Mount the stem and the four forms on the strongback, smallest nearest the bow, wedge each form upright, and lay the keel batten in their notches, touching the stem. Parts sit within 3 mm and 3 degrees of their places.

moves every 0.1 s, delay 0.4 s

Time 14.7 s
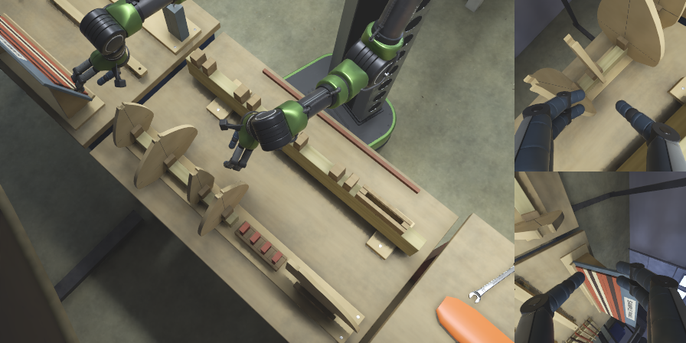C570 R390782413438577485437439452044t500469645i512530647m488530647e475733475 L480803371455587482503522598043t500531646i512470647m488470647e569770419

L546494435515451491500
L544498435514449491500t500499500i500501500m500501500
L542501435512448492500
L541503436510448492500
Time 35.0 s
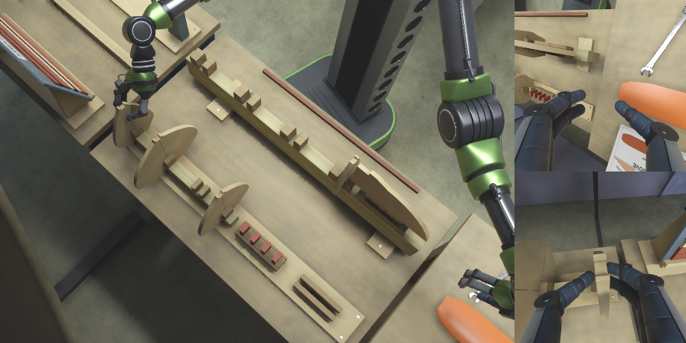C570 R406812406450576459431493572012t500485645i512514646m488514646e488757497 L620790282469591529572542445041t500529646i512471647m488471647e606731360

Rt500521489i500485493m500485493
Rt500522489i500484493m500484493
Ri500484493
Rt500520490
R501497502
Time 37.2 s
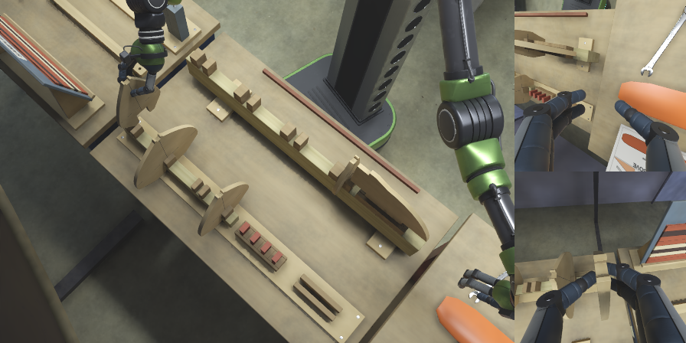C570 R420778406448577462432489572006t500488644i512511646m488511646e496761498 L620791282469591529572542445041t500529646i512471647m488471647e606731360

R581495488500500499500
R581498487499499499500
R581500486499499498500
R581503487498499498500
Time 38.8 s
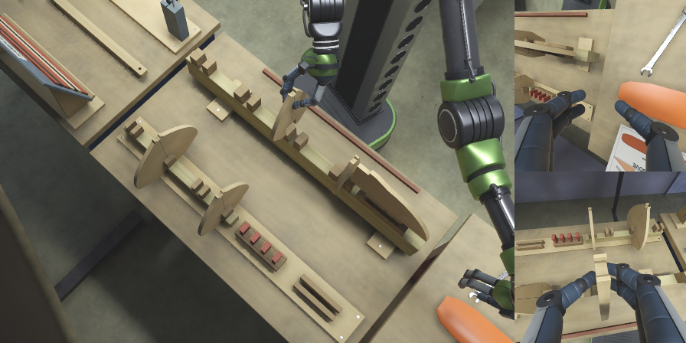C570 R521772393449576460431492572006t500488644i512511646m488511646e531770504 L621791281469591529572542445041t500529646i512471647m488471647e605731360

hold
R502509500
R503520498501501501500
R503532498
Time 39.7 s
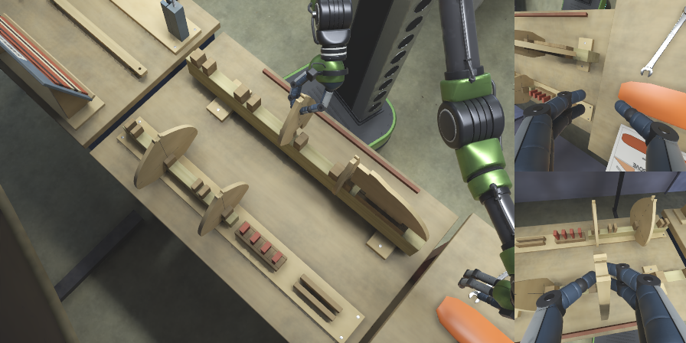C570 R524778392449576460431492572006t500488644i512511646m488511646e531770506 L620790282469591529572542445041t500529646i512471647m488471647e605731360

R502523500
R502523500
R502520500
R501516501
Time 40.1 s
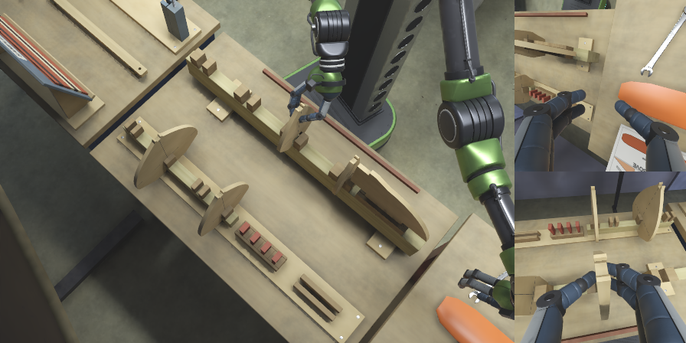C570 R524789392449576460432492573006t500488644i512511646m488511646e531771509 L620790282469591529572542445041t500529646i512471647m488471647e605731360

R501510501
hold
hold
hold
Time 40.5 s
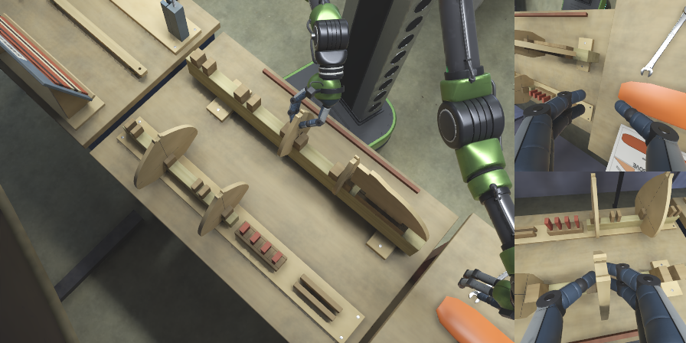C570 R525797391449576460432492572006t500488644i512511646m488511646e531771511 L620791282469591529572542445041t500529646i512471647m488471647e605731360

Rt500514493i500487494m500487494
R500500501t500505498i500495498m500495498
R500499501t500499500i500501500m500501500
R501497502t500498500i500502500m500502500
R506490506t500497500i500503500m500503500
R511481511499499499500t500496500i500504500m500504500
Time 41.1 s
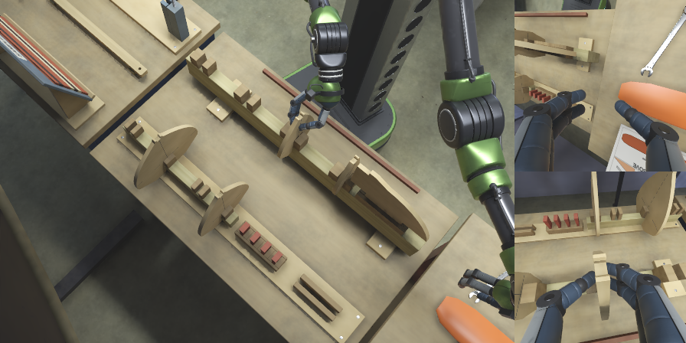C570 R525800391449576460432492572007t500488644i512512646m488512646e531771511 L620791282469591529572542445041t500529646i512471647m488471647e605731360

R514471517498499499500t500487501i500512500m500512500
R512466518497498498500i500512500m500512500
R504466510497497500500m500509500
R493469497497497501500t500497500i500503500m500503500
R478478479497498504500t500498500i500502500m500502500
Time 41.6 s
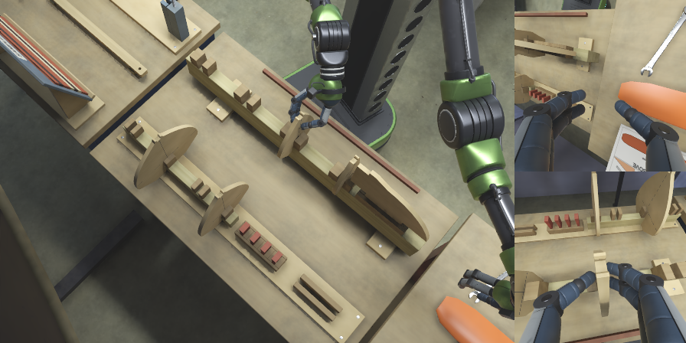C570 R526797392449576460431492572014t500484644i512515646m488515646e531771512 L620791281469591529572542445041t500529646i512471647m488471647e605731360

R466487466497499505500
R455497458497500505500
R448504455496501504500t500499500i500501500m500501500
R445508453496501504500t500499500
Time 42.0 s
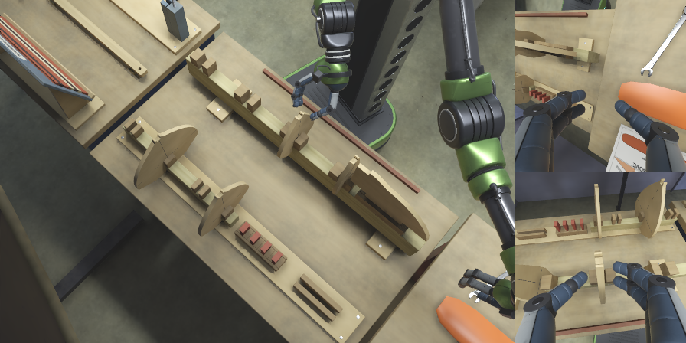C570 R528787396451575456429495570036t500473645i512526646m488526646e531772514 L620790282469591528572542445041t500529646i512471647m488471647e605731360

R444510451496501503500
R444511450496501503500
R445512450496501503500
R447512452496501503500
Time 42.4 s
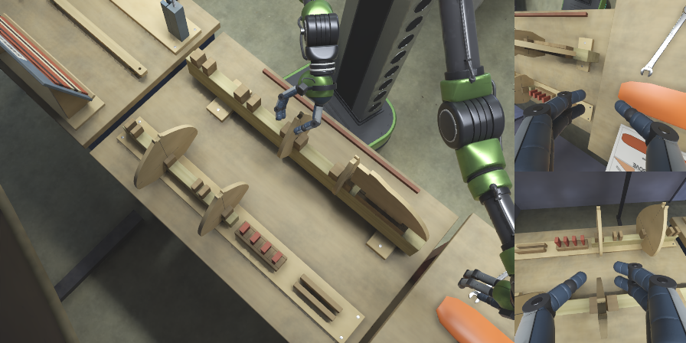C570 R516784383447571453429494570038t500472645i512527646m488527646e530770504 L620791281469591529572542445041t500529646i512471647m488471647e605731360

R450512456496501503500
R459513465
R470514475498501501500
R483511486
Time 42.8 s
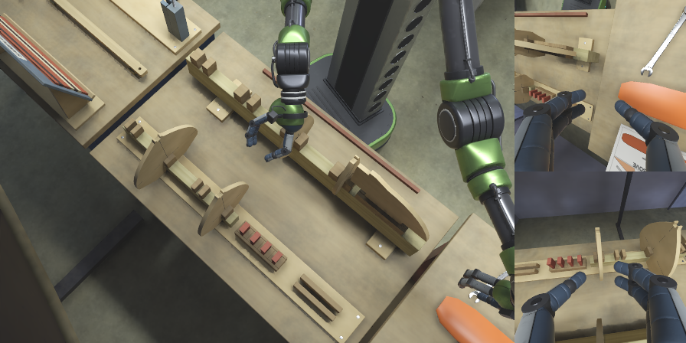C570 R499788368445568452430494571039t500471645i512528646m488528646e525765491 L620790282469591528572542445041t500529646i512471647m488471647e605731360

hold
hold
hold
hold
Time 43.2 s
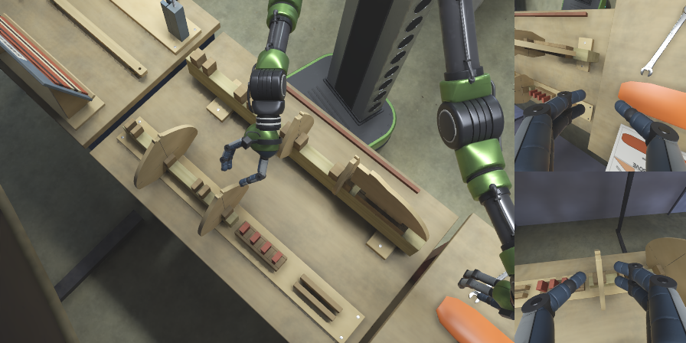C570 R482793353442565450431494572039t500471645i512528646m488528646e519757479 L620791281469591529572542445041t500529646i512471647m488471647e605731360

hold
R497510497t500505500i500495500m500495500
R492521492
R488533487
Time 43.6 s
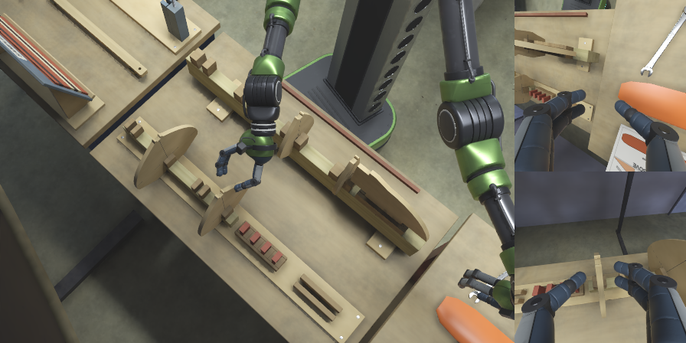C570 R480794351442564450432494573039t500471645i512528646m488528646e518756477 L620790282469591529572542445041t500529646i512471647m488471647e605731360

R486538485t500505500i500496500m500495500
R486538486499499500500t500501500i500500501m500499500
R488532489t500505498i500496499m500496499
R492521495500500501500t500503500i500497500m500497500
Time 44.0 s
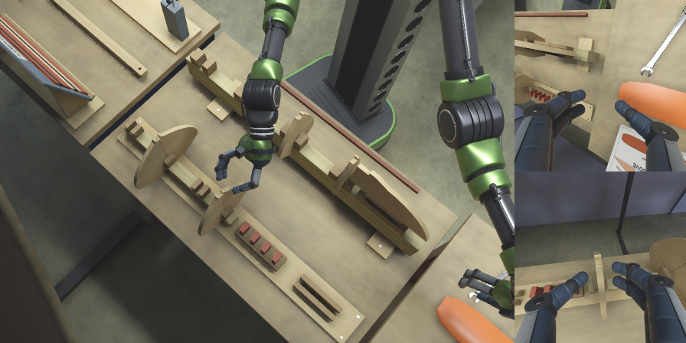C570 R480797350442564450432494573033t500474645i512525646m488525646e517755475 L620790282469591529572542445041t500529646i512471647m488471647e605731360

Rt500504500i500495500m500496500
R499502502t500502501i500496500m500496500
Rt500503500i500495500m500496500
Rt500504500i500495500m500496500
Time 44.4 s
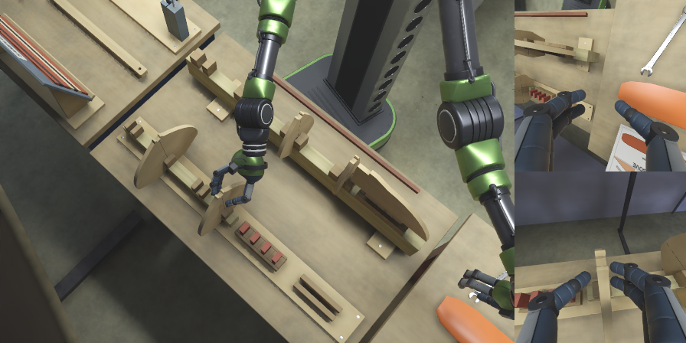C570 R475811344442564449431495572025t500479644i512521646m488520646e514746466 L620791281469591529572542445041t500529646i512471647m488471647e605731360

Rt500504500i500496500m500496500
Rt500504500i500495500m500496500
Rt500504500i500495500m500496500
Rt500499500i500498500m500496500
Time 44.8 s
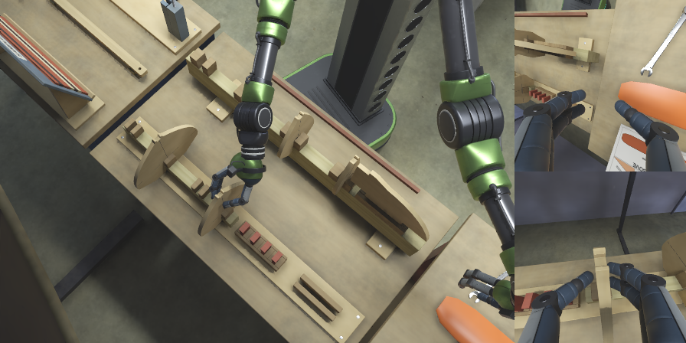C570 R474813343441564450431494573018t500482645i512517646m488516646e513743463 L620790282469591529572542445041t500529646i512471647m488471647e605731360

Rt500505498i500496498m500496499
Rt500514493i500490495m500490495
Rt500522489i500484493m500485493
Rt500522489i500484493m500485493
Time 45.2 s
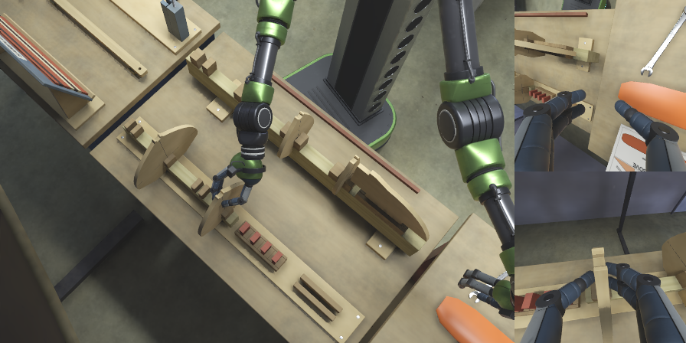C570 R474813343441564450431494573009t500486646i512512647m488513647e513742462 L620791281469591529572542445041t500529646i512471647m488471647e605731360

hold
Rt500520490m500484493
R501496502
R501490502
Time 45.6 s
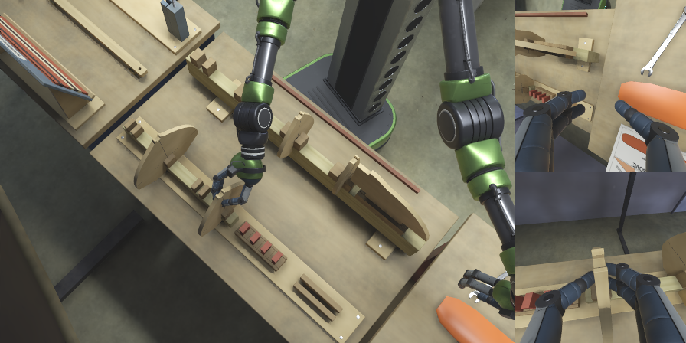C570 R474813343441564450431494572006t500488644i512511646m488511646e513742462 L620791281469591529572542445041t500529646i512471647m488471647e606731360

R501482502
R501471502
R501462503
R501454503499500500500
R500451503
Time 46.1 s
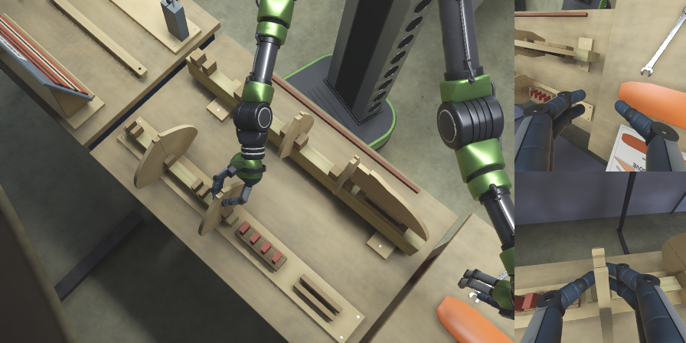C570 R474812343442564450431494572006t500488644i512511646m488511646e513743463 L620791281469591529572542445041t500529646i512471647m488471647e606731360

R500452502
R500454503
R502461511499500500500
R504468523498500500500
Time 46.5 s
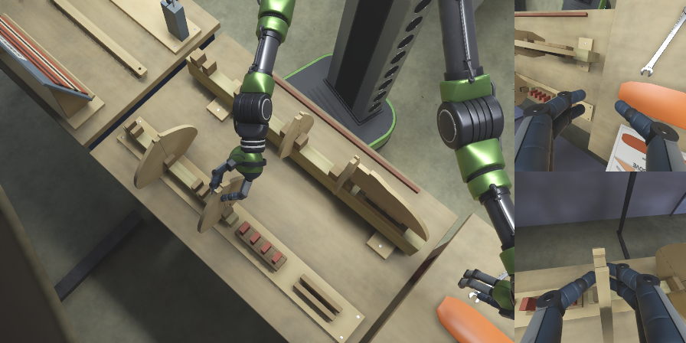C570 R474802343442564450431494572006t500488644i512511646m488511646e514748467 L620790282469591529572542445041t500529646i512471647m488471647e606731360

R508474541
R511477556497500500500
R513479567
R514481573498500501500
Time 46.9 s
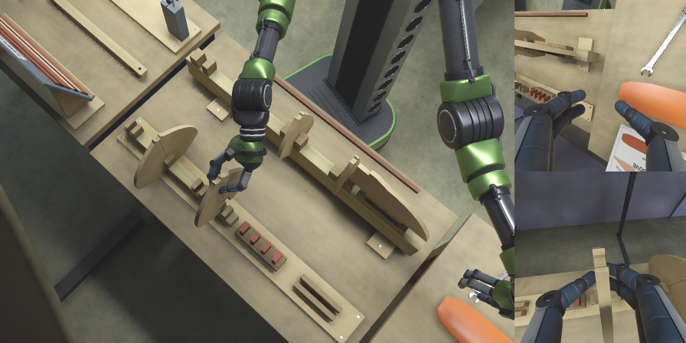C570 R474786345442564449431495572006t500488644i512511646m488511646e514750470 L620791281469591529572542445041t500529646i512471647m488471647e606731360

R515483575
R515485576499500501500
R515486576
R515488576500501500500
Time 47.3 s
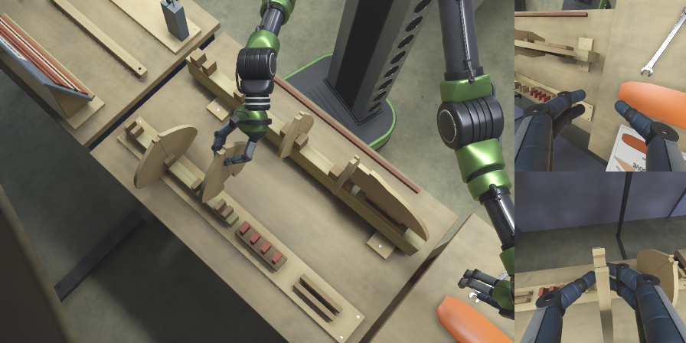C570 R478778362442562447431497572006t500488644i512511646m488511646e517761484 L620790282469591529572542445041t500529646i512471647m488471647e606731360

R516490577
R516492576502501500500
R516495574
R515498568503500500500
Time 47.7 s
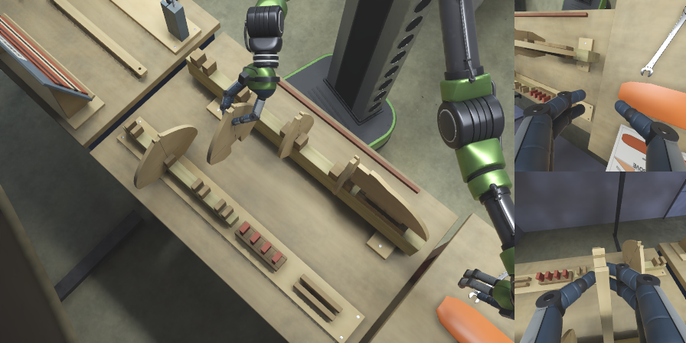C570 R483774386442561446430497572006t500488644i512511646m488511646e522770505 L620791282469591529572542445041t500529646i512471647m488471647e606731360

R513504555503500500500
R509508540503500500500
R505508523
R502505511
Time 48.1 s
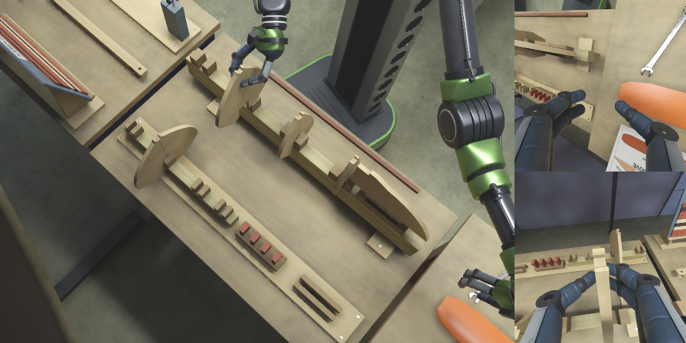C570 R488771411442562447431496572006t500488644i512511646m488511646e527773526 L620790282469591529572542445041t500529646i512471647m488471647e606731360

hold
R501500502
Rt500519491i500483492m500483492
hold
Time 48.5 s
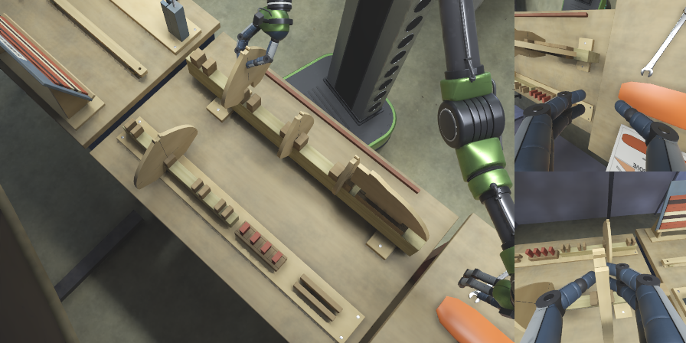C570 R491773423442563449431494572006t500488644i512511646m488511646e531773540 L620790282469591529572542445041t500529646i512471647m488471647e606730360

hold
R501510500501502500500
R501521499501503500500
R501532499
R501536500
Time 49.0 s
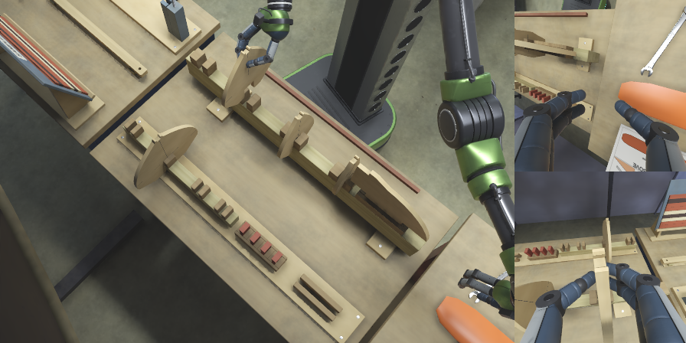C570 R491774423442564449431494572006t500488644i512511646m488511646e532773541 L620790282469591529572542445041t500529646i512471647m488471647e605730360

R501534501
R501529501
R502524501
R502522501
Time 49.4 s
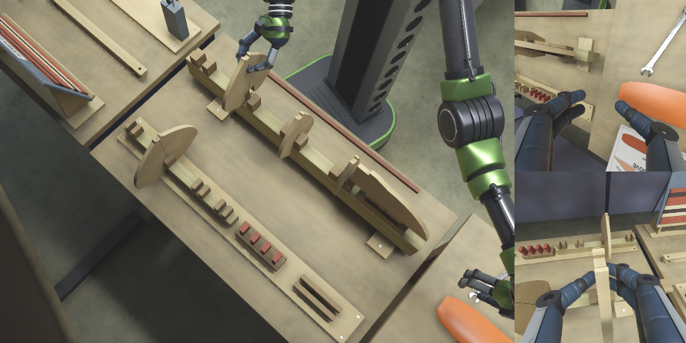C570 R491779423441564451433494574006t500488644i512511646m488511646e532773542 L620791282469591529572542445041t500529646i512471647m488471647e605730360

R502522500
R502523500
R502520500
R502516501
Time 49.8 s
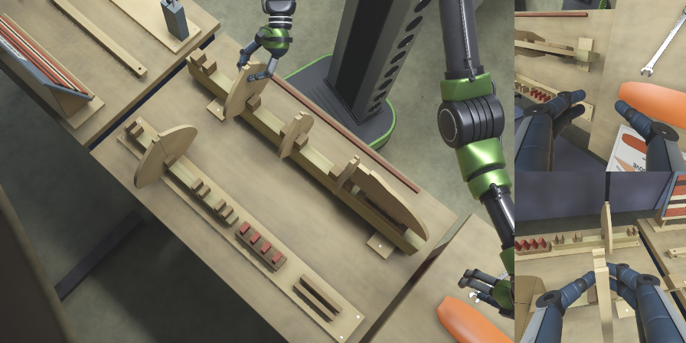C570 R491790423440564452433493574006t500488644i512511646m488511646e532772545 L620790282469591529572542445041t500529646i512471647m488471647e605730360

R501510501
hold
hold
hold
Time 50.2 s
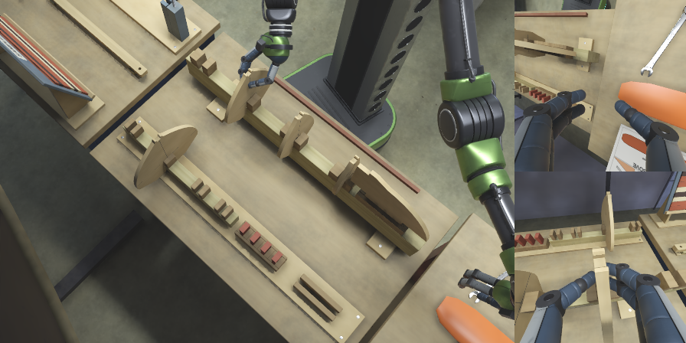C570 R492797422440564452433493574006t500488644i512511646m488511646e532772546 L620791282469591529572542445041t500529646i512471647m488471647e606730360

Rt500514494i500487495m500487494
R500500502t500505498i500496498m500495498
R500499502t500499500i500501500m500501500
R501498503t500498500i500502500m500502500
R507491507t500497500i500503500m500503500
R513482513500499500500t500496500i500504500m500504500
R516469518500498499500t500487500i500513500m500513500
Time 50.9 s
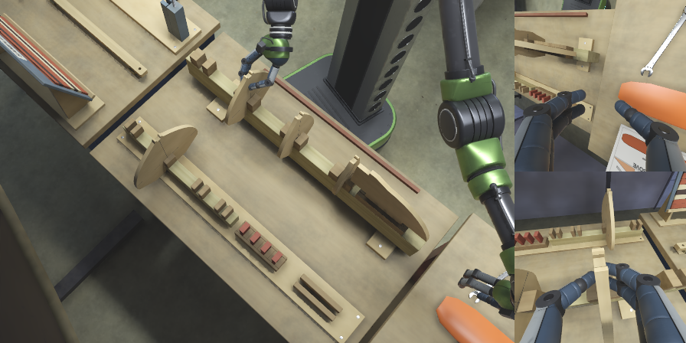C570 R492800422440564451433494574007t500487644i512512646m488512646e532772546 L620791282469591529572542445041t500529646i512471647m488471647e605730360

R514461518500497499500t500489501
R505460509500497499500t500491501
R494466497500497499500t500497501
R478478479501499499500t500498500i500502500m500502500
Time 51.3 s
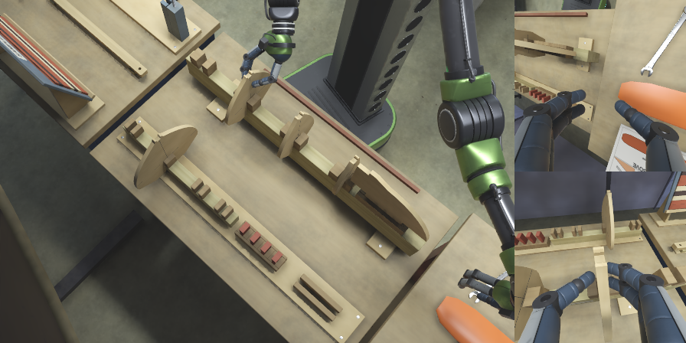C570 R493798423441564451433494574014t500484644i512515646m488515646e532772548 L620791281469591529572542445041t500529646i512471647m488471647e605730360

R463489466502500500500
R449498458503501499500t500499500
R439503458503502499500t500499500i500501500m500501500
R433506460503502498500
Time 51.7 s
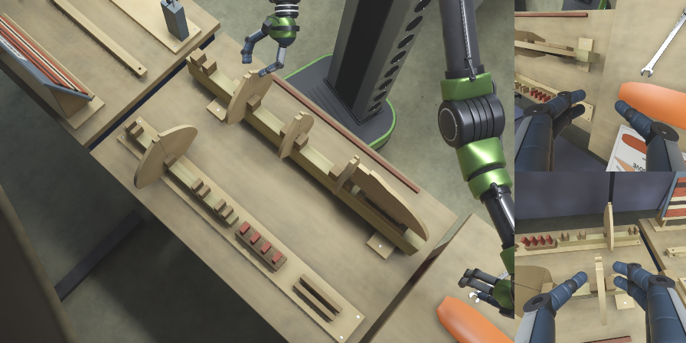C570 R495785426443565449430494571036t500473645i512526646m488526646e533771549 L621790282469591528572542445041t500529646i512471647m488471647e606730360

R431508462503502497500
R430509462503501496500
R431510463503501496500
R432511464504500496500
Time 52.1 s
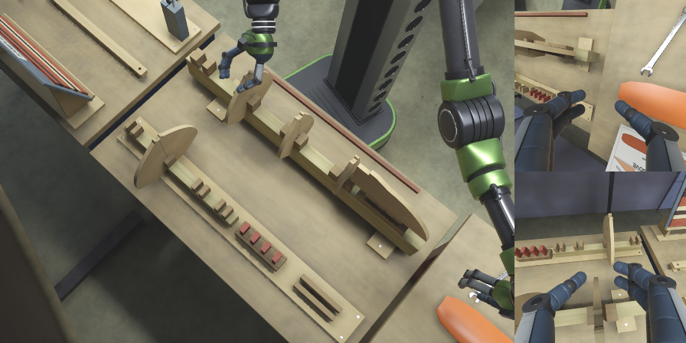C570 R482784414444567452430493571038t500472645i512527646m488527646e529773531 L620791281469591529572542445041t500529646i512471647m488471647e605730360

R437513467504500495500
R449515474504500495500
R463516481503500496500
R479512490
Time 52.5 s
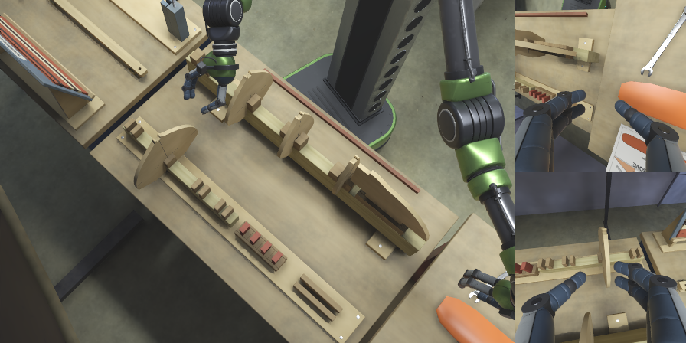C570 R456788400446571455431493572039t500471645i512527646m488528646e518771511 L620790282469591528572542445041t500529646i512471647m488471647e605731360

hold
hold
hold
hold
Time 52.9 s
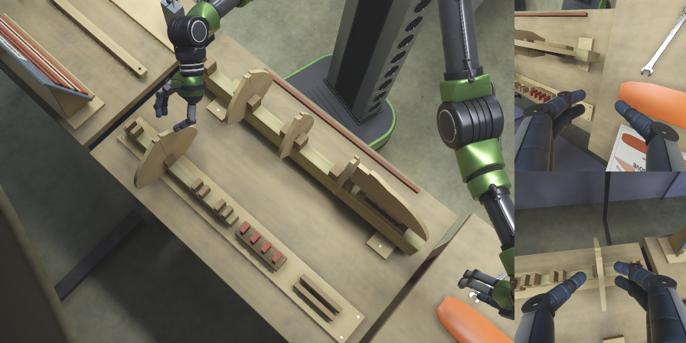C570 R439793391450576459431493572039t500471645i512528646m488528646e505764497 L620791281469591529572542445041t500529646i512471647m488471647e606731360

hold
hold
R496510496t500504500i500496500m500496500 L488502503500502499500
R492522492i500495500 L475507505499505498500
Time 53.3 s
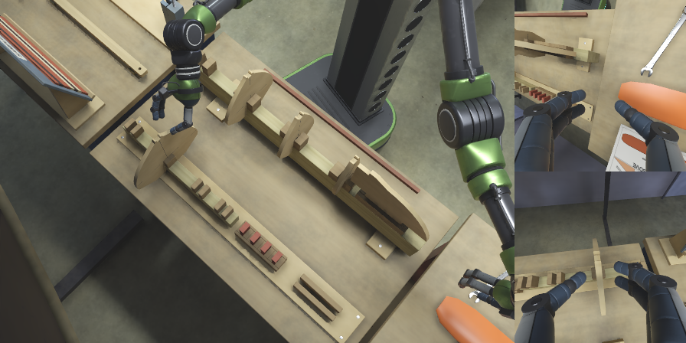C570 R438794390450576459431493572039t500471645i512528646m488528646e504763496 L620790282469591529572542445041t500529646i512471647m488471647e606731360

R488534487t500505500m500496500 L456513508498509496500
R486539485t500504500i500495500m500496500 L442518510497512495500
R486537486t500504500i500495500m500496500 L432520512496515494500
R488532488t500504500m500496500 L428522514496517493500
R492521493500499500500t500504500i500495500m500496500 L427521516495518493500
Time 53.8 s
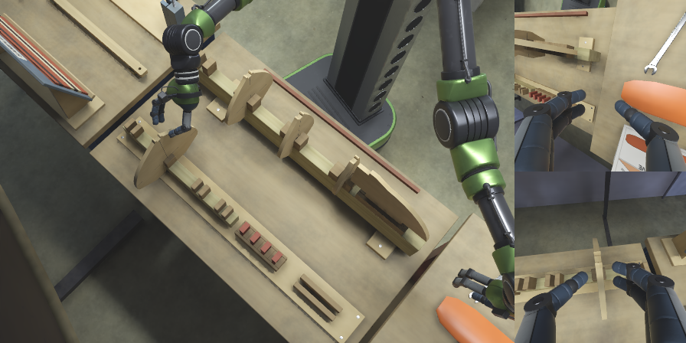C570 R437798388450576459431493572033t500475645i512524646m488525646e503762494 L616792282471591529571541443041t500529646i512471647m488471647e604732361

R497510497t500504500i500495500m500496500 L427520518495519493500
Rt500504500m500496500 L427519520494519493500
Rt500504500i500495500m500496500 L427519521494519493500
Rt500504500i500495500m500496500 L427518523494519493500
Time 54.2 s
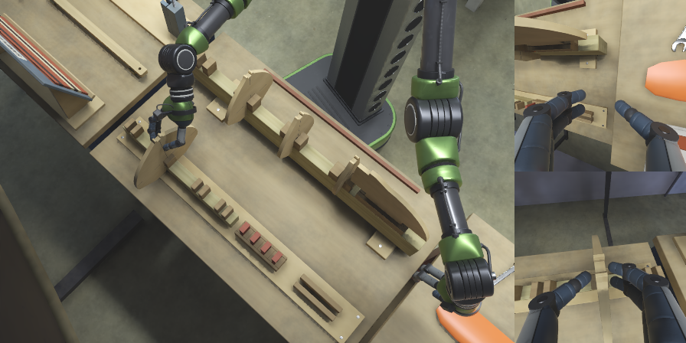C570 R432811383450576459431493572023t500479645i512519646m488520646e499759489 L594799285483594529563533430041t500529646i512471647m488471647e592743368

Rt500504500i500495500m500496500 L427518525493519493500
Rt500504500i500495500m500496500 L428517526493520493500
Rt500499500i500500499m500496500 L428517528493520494500
Rt500499500i500500499m500495500 L429516530493521494500
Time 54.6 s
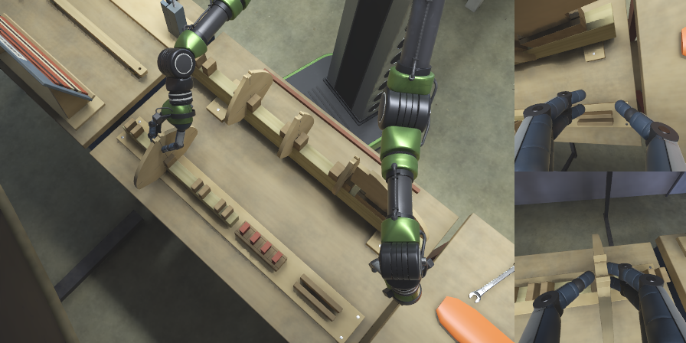C570 R432812382450576459430493571014t500484645i512514647m488516646e498757488 L571806291497597525549523416041t500529646i512471647m488471647e579751377

R501498502t500509496i500493497m500495498 L429515531492521494500
R500491501t500519492i500486495m500490495 L430515533492522493500
R500482501t500524487i500481492m500485492 L430514534492522493500
R500469501t500522488m500484492 L431514536492523493500
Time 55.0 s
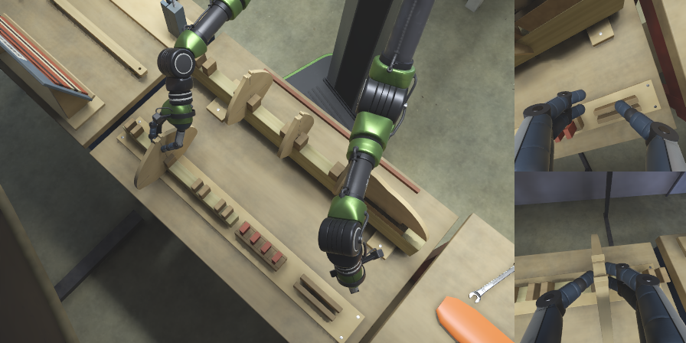C570 R432812382450576459430493571010t500485646i512512647m488512647e498757488 L547812299510598517530513405041t500529646i512471647m488471647e569756386

R500459501t500521489 L432513537493523494500
R501452502 L433513539493524494500
R501449502t500520490 L433512540492524494500
R501450502 L436512540491525493500
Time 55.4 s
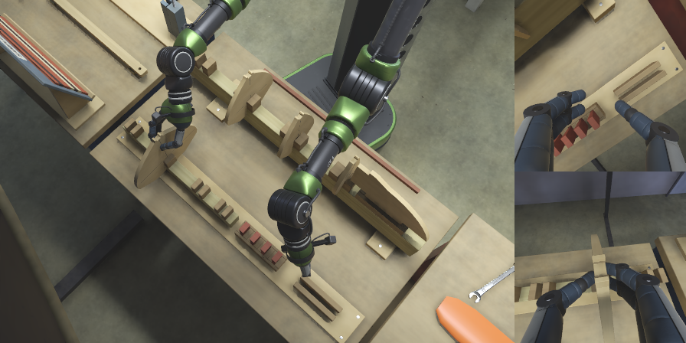C570 R432811382451577459430493571006t500488645i512511646m488512646e498757488 L527816308519598506509504401041t500529646i512471647m488471647e561760395

R501454505 L440512538491525492500
R505459516499500500500 L452513532492523492500
R510465531498500500500 L465513524493519493500
R517471549498499500500 L481510515496513496500
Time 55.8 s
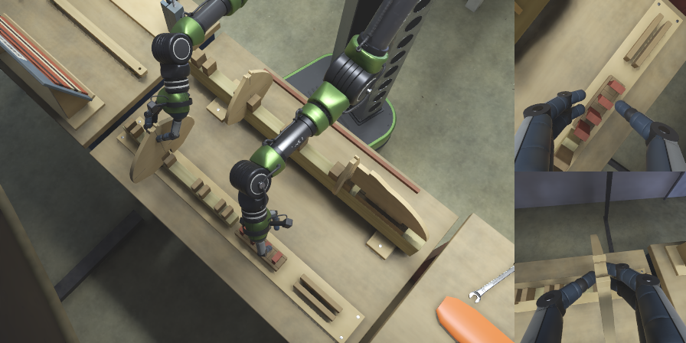C570 R432795382450576459430493571006t500488644i512511646m488512646e498758488 L502822321527596489479495402041t500529646i512471647m488471647e554760403

R522474562498499500500
R525478571
R526481575
R527484577
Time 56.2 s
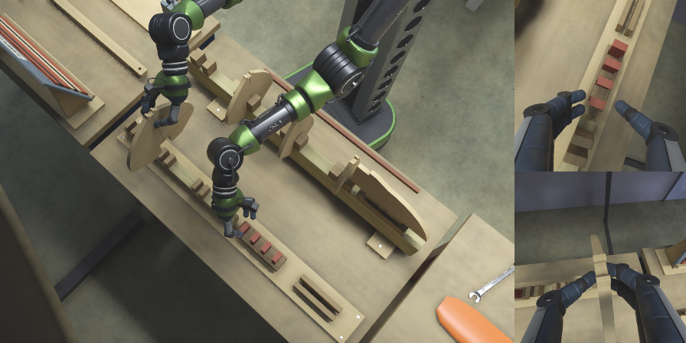C570 R433782388451576458430494571006t500488644i512511646m488512646e499759490 L486826330531591474455490411041t500529646i512471647m488471647e548760409

R527487577i500481491
R528489576
R529492576501501500500
R529495574502501500500
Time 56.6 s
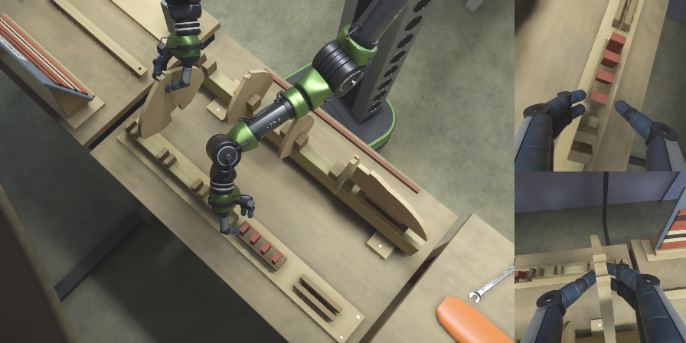C570 R441775410451575456430495571006t500488644i512511646m488512646e507767505 L485827331531591472451489413041t500529646i512471647m488471647e547760410

R528498569
R523504556502501500500 L501499501
R517509540502501499500
R510509523
